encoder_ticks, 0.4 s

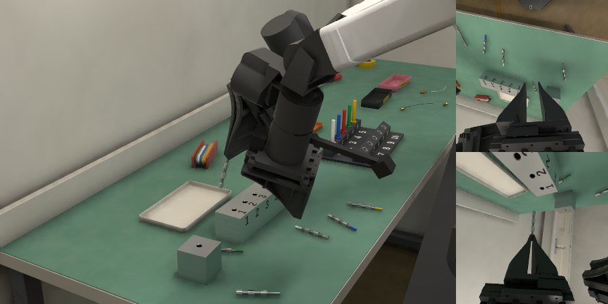R joints 46 33 86 3 93 -1, 477 119 952, 63 57 -52, -69 72 -4, 3. L joints 13 -3 122 42 81 22, 333 194 918, 28 -22 -93, -11 96 -26, 24. Camera 87 997 1354, 38 -84 -39, -91 -41 -1
2574,2419,3025,2084,3111,2041,3,2192,2013,3435,2527,2970,2303,24

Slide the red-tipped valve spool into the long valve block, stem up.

2563,2437,3000,2168,3085,2051,0,2246,1948,3546,2412,3026,2328,24
